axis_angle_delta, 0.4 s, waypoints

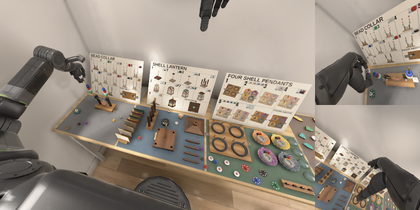R 437 -1 579, 0 0 -100, 100 0 0, 96, tips 15 -12 123, 21 106 124, 4 106 125, -13 107 122, -28 104 102. L 494 584 234, 0 0 -100, -91 -43 0, 5, tips 17 -32 106, 18 -61 108, 7 -44 65, -10 -41 58, -21 -41 52. Base. Head 15 49. Camera 71 23 656, 63 17 -76, 25 -97 0

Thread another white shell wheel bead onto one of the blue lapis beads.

right position: 0.0 0.0 0.0; thumb: 0.0 0.0 0.0
left position: 0.0 0.0 -1.3; rotation: -0.83 0.13 0.54 0.1; gripper: 0.0; thumb: 0.0 -0.4 -0.2; index: 0.1 0.4 -0.2; middle: 0.0 0.0 0.1; ring: 0.0 0.0 0.0; little: 0.0 0.0 0.0
base: 0.0 0.0 0.0
head: -0.1 -0.1
